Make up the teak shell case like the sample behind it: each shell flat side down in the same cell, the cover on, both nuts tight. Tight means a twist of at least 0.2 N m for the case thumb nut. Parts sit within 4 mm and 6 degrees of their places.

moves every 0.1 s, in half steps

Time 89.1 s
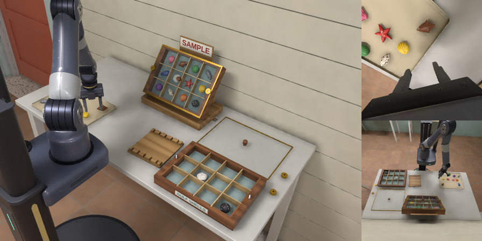C538 R399743581500600500596500527058e402607543

R407498566500496502500
R411500563
R412500563
R427508553502498501500
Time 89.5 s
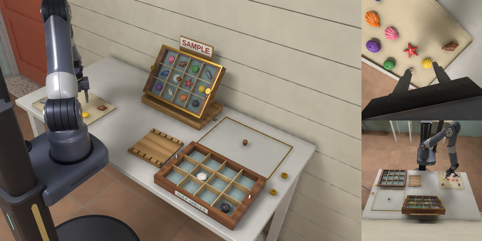C538 R380743595500600500596500528058e391613548

R444516539
R468518522500498502500
R487518507
hold
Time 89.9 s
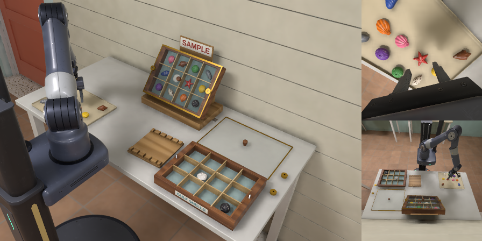C538 R374747599500600500596501529058e386618552

hold
hold
R502500500
R502502500
R502512500
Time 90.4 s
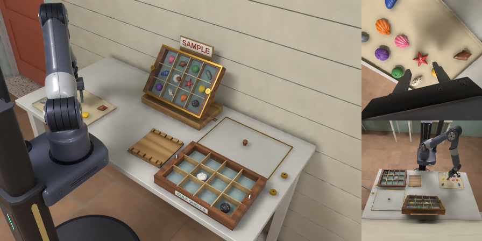C538 R374747599499600500596501529058e386619553

R501526498
R500544500
R500552500
R500544500
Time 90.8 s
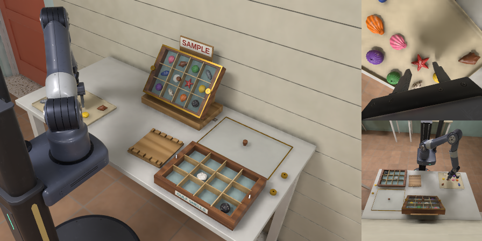C538 R374756599499600500596501529058e385625557

R502526500
R501510498
R501502498
hold
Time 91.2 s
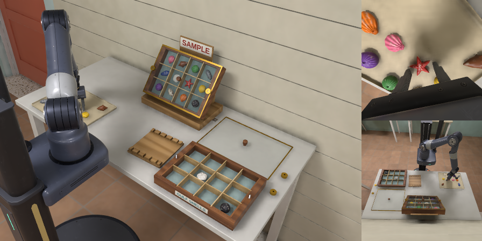C538 R374760599499600500596501529058e385627559

R500500498500500500469
hold
R501498498
hold
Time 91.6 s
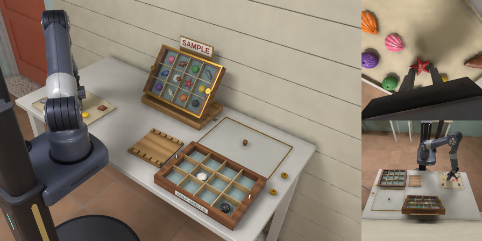C538 R374760599499600500596501529033e384627559

hold
hold
hold
R500498498500500500495
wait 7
R503500497
hold
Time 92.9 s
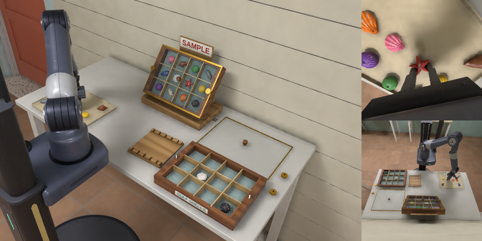C538 R374760599499600500596501529031e384627559

hold
R502498500
hold
R501496498
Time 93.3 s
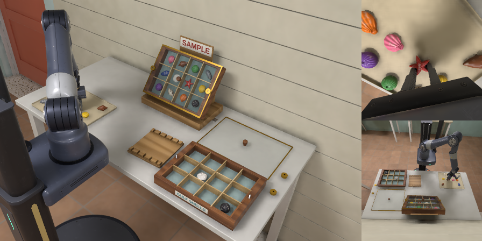C538 R374760599499600500596501529031e385627559

R501480498
R501458498
R509432494
R521418485
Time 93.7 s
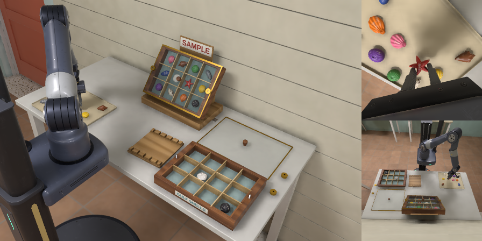C538 R376749599499600500596501529031e386621555

R545434466500498500500
R568464450500494500500
R582486441500494500500
R589496435500494498500
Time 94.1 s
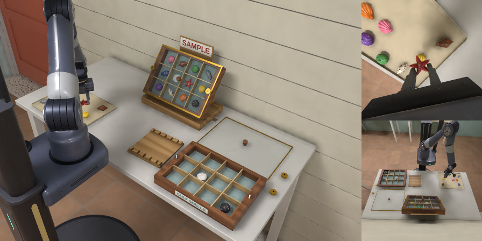C538 R390742588499600500594501533031e395611546

R591500434500494498500
R593500434500494498500
R593498434500494498500
R591498434500494498500
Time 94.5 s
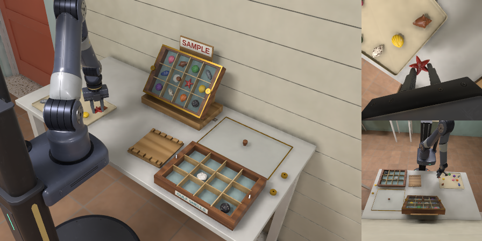C538 R410742574499600500593501537031e406606541

R591500434500494500500
R593500434500494500500
R593500434500494498500
R591498434500494498500
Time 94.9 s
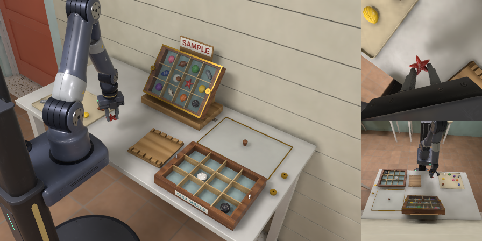C538 R429742560499600501591501542031e419603535

R591498434500494498500
R594500431500494498500
R593500434500494498500
R593500434500494498500
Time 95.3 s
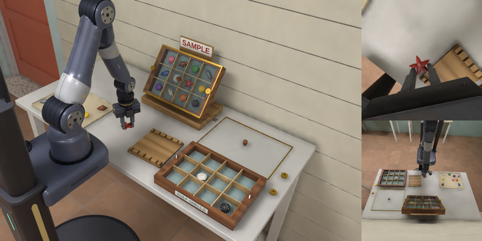C538 R449742546499600501589501546031e433603527

R593500434500494498500
R593500434498494499500
R591500434498494499500
R593500434500494498500
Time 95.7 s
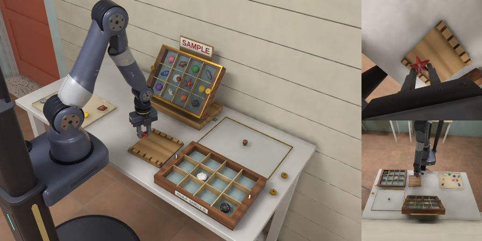C538 R468742531499600501587501550031e445603517

R593498434500494498500
R593498436498494499500
R593500436498494499500
R593500434500496498500
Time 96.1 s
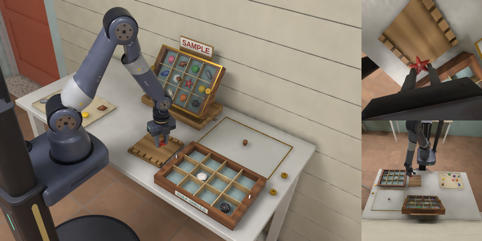C538 R488742517499600501584501553031e454606506

R593500434500496498500
R593500434498494499500
R591498436498494499500
R591498434500494498500
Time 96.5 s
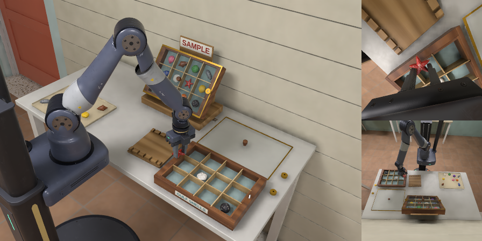C538 R507742503499600500582500557031e463611497

R591498434500494500500
R591500434500494500500
R589500437500494498500
R589498435500494498500
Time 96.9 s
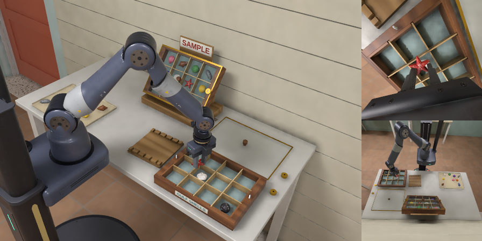C538 R527742489499600501580500561031e471618489

R589498435500494498500
R586500438500494498500
R571508447
R552518460498496500500
